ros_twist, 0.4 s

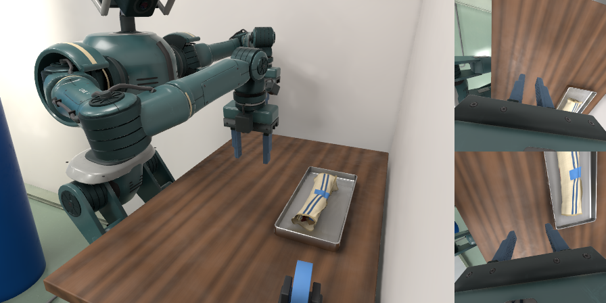R 414 -67 156, 1 13 -99, 100 -3 1, 60. L 302 282 177, 1 0 -100, 100 0 1, 23. Base. Camera 665 -711 460, -40 83 -39, 90 44 0

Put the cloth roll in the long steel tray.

right_twist: {linear: {x: -0.018, y: -0.014, z: 0.009}, angular: {x: 0.02, y: 0.00, z: 0.00}}
right_gripper: {position: 0.060}
left_twist: {linear: {x: 0.000, y: 0.000, z: 0.000}, angular: {x: 0.00, y: 0.00, z: 0.00}}
left_gripper: {position: 0.023}
cmd_vel: {linear: {x: 0.000, y: 0.000}, angular: {z: 0.000}}
